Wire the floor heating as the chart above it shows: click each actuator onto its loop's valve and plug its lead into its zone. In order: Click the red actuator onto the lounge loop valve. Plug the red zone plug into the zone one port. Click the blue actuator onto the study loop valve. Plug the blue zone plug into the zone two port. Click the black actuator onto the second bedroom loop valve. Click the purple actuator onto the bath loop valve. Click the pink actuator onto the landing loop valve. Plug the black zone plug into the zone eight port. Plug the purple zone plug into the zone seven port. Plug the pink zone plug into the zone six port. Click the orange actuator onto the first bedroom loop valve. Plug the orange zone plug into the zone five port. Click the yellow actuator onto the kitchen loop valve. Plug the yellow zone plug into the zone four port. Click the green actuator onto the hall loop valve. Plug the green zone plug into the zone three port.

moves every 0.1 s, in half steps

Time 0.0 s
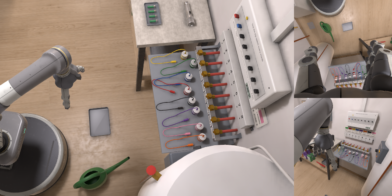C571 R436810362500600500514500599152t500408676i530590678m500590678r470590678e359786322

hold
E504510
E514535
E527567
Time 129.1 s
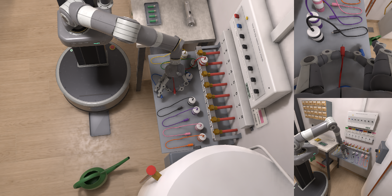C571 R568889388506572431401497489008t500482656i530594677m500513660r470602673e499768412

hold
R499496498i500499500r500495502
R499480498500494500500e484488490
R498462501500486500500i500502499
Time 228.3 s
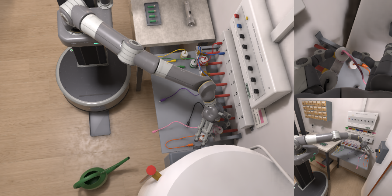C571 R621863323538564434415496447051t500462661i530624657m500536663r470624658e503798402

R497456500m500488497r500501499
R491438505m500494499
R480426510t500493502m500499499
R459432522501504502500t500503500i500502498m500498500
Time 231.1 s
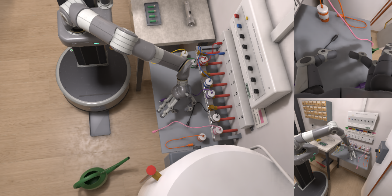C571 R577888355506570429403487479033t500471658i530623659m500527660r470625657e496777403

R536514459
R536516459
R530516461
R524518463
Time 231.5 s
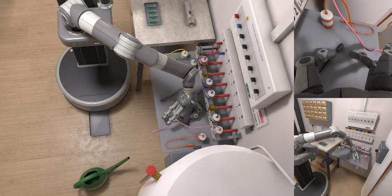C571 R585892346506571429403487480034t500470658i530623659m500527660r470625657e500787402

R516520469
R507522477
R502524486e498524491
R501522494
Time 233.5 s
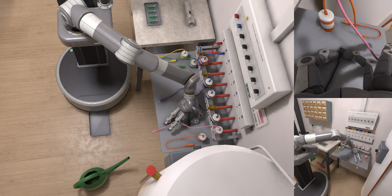C571 R587897340507570429403488479012t500475656i530622659m500510660r470625656e501795400

Rt500507499i500501499m500489493r500496503
Rt500515495i500497502m500479485r500493506
Rt500519491i500494505m500474480r500493506
Ri500493506r500493506
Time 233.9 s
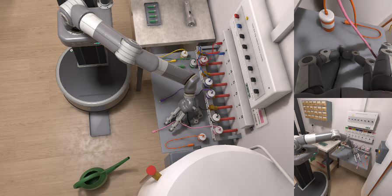C571 R587897340506570429403488479007t500478656i530615665m500508659r470623658e501795401

Rt500520490i500494504m500471479r500492506
Rt500520489i500495503
Ri500495503r500492506
Ri500493504m500470477r500492506
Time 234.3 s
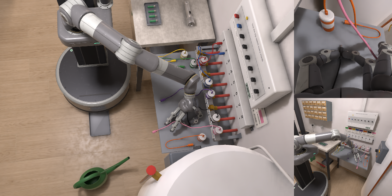C571 R587897340506570429403487479006t500479657i530608669m500508660r470620660e501795401

Ri500492505
R498504504
R496492508t500520488i500495503r500492506
R492478516
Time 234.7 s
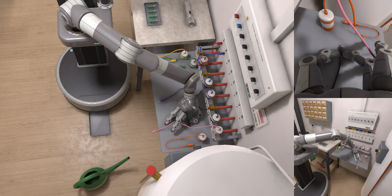C571 R587897341506570429403487479006t500479657i530601674m500508661r470617663e501793401

R491466525i500499500r500492505
R490464526t500518489i500499500m500472478r500492505
R489468524t500515491i500497501m500476483r500492505
R491476517t500512493i500493503m500481487r500492505
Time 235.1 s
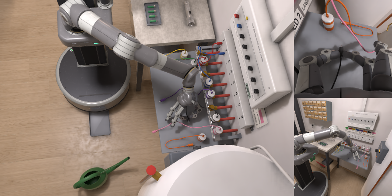C571 R584889347507570429403488479006t500479657i530598675m500508661r470606670e499785402

R496488508t500509495m500485491r500492505
Rr500491504
Rt500511495m500483489r500491504
hold
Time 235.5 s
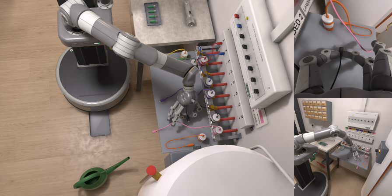C571 R584888348506570429403488479006t500479658i530593677m500508661r470595675e499783402

Ri500501499
R497490500498494501500
R492472496499486506500
R487444490497474510500
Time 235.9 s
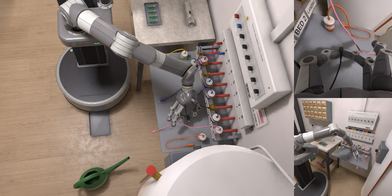C571 R583884347510570429405485472006t500479658i530594676m500509661r470594676e496780401

R483422485494460515500t500513494i500501500m500479487r500501500e442436482
R484408482489452519500t500515492m500477484e430428482
R487402480488448520500t500517491m500474481e426428487
R494402479485446520500t500519489m500471478e425432493
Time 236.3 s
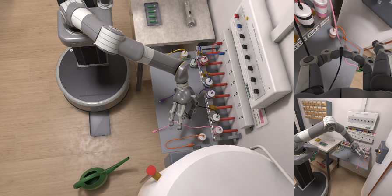C571 R581863343527566430426468441006t500480658i530595676m500509662r470595676e482765398

R498406478484444518500t500521487m500469475e425442495
R507412477481444515500m500467473
R516416475477444513500
R529424475476444511500
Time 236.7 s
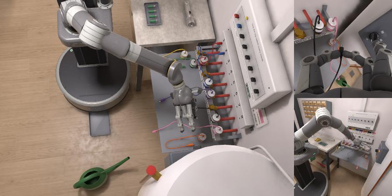C571 R584843338548560436461450423006t500480659i530595676m500509662r470595676e467754398

R544436475473444508500
R563450473471448505500
R580466475471454502500e509536473
R586482480474460500500e525550470
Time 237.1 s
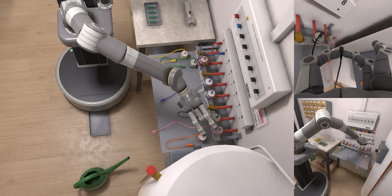C571 R599833333568550446493432427006t500480659i530595676m500509662r470595676e465756395

R583492486479470499500e534552478
R575500492486478498500e540548486
R569504497490486497500
R560508499493490498500
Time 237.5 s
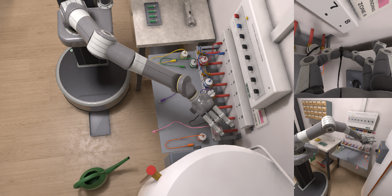C571 R615833332576545453504425434006t500480659i530595676m500509662r470595676e474765393

R551510500496494498500
R534506501
R514504502499500498500
R503500500t500520487i500499500m500469475r500499500
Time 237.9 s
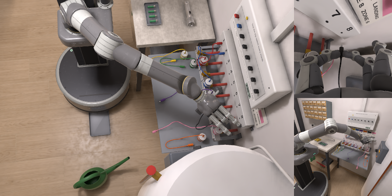C571 R621834332577544453505423436006t500480659i530595676m500509662r470595676e480769394

Rt500517490i500496501m500473480r500496502
Rt500513492i500494502m500478484r500493503
Rt500511494i500496501m500482488r500496502
Ri500501500r500499500
Ri500503499r500503499
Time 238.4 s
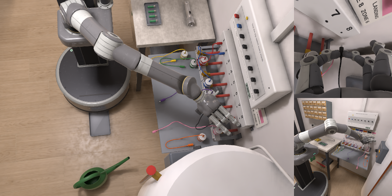C571 R621834332577544453504423436006t500480659i530591678m500509662r470590678e480770394

hold
R511500501i500502499r500503499
R525500503501498502500
R537502504500498503500
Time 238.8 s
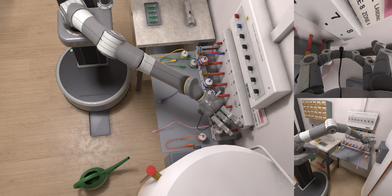C571 R625834332577544454506424436006t500480659i530593677m500509662r470593677e483770396

R539498505498498504500t500512493i500501500m500480486r500502499e545510531
R534498504500498503500t500511494m500482488e536514523
R528496503e527516515
R520498502e518516506
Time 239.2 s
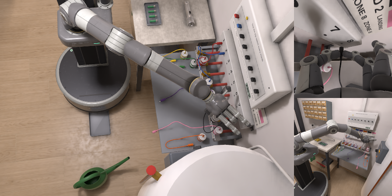C571 R632834333577545455508424436006t500480659i530594677m500509662r470594676e492773401

R513500500e511514501
R508500501e506510501
Rm500481487e503504500
Rt500514492i500501500m500478484
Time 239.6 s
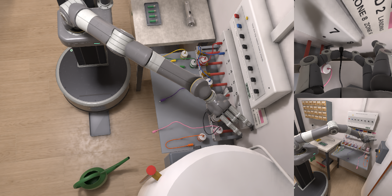C571 R633835333577545455508423436006t500480659i530594677m500508662r470595676e493775401

Rt500516491m500475482
Rt500518489m500472479
Rt500520487m500470476
Rt500521486m500468473
R504498502
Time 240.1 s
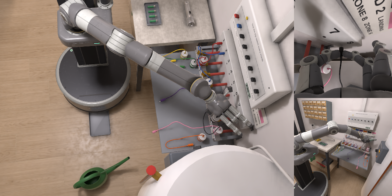C571 R633835333577545455508423436005t500480659i530595677m500508662r470595676e493775401

R504500499
hold
hold
R506498501
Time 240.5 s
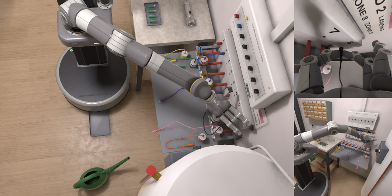C571 R633835332577545455508424436005t500480659i530595677m500508662r470595676e493775401

R510498503
R514498502
R517498505
R518498506
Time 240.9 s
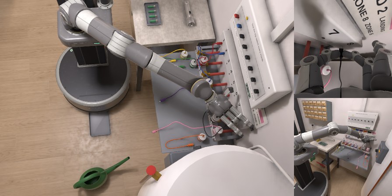C571 R635835332577546455508424436005t500480659i530595677m500508662r470595676e494778400

hold
hold
R505496503
hold
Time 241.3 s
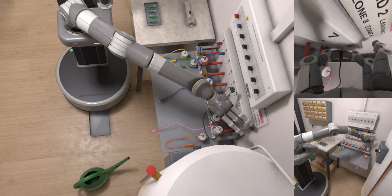C571 R636835332577545455508423436005t500480659i530595677m500508662r470595676e494779400

hold
hold
hold
Rt500522485m500469475
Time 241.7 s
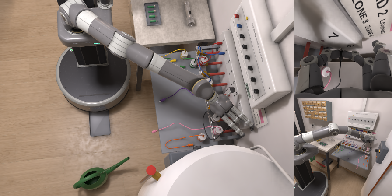C571 R636835332577545455508423436005t500480659i530595677m500508661r470595676e494779400

hold
hold
R498498504
R492496503
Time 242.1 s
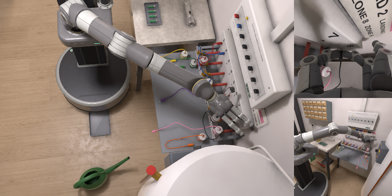C571 R636835332577545455508423436005t500480659i530595677m500508662r470595676e494778400

R487498503
R484498500t500521485m500471477r500499500
R483500498t500518488i500498501m500475482r500496501
R485500497t500514490i500496502m500480486r500493503
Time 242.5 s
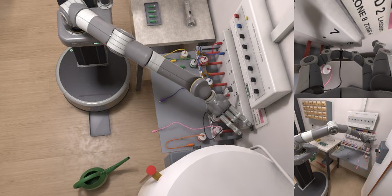C571 R633835333577545455507424436005t500480659i530595677m500508662r470593677e493775401

R489500499t500512492i500497501m500484490r500496502
Ri500499500r500501500
Ri500501499r500503499
Rr500504498
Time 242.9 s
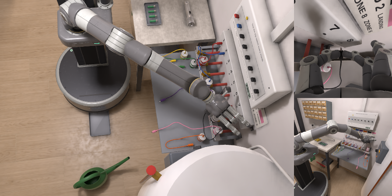C571 R632835332577545455507424436005t500480659i530592678m500508662r470591678e492773401

R497498500
R480496500501504502500
R457494501501508504500
R430488499503516508500i500501499m500482488r500501500
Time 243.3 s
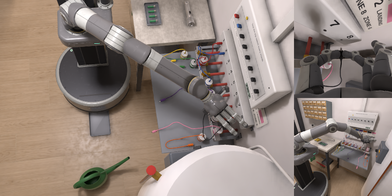C571 R627834332575546453507424435005t500480659i530593677m500508662r470593677e490769402

R410490499507524509500t500514491m500479485
R398494504511532511500t500516490m500476483
R397498508516542513500t500518488i500501500m500473480
R404502514521550514500t500520487m500471477
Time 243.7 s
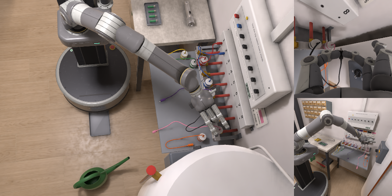C571 R606832332559555441495430429005t500480659i530594676m500508662r470594677e482754408

R414510520527556515500t500522485m500468474
R425518521528558513500
R438522521530558512500
R448528521530558509500
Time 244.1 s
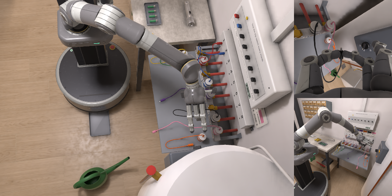C571 R588836336527572436468444424005t500480659i530595676m500508662r470594677e483750413

R454536519531558506500
R460544517528560503500
R464548516527560499500
R470554514528560496500
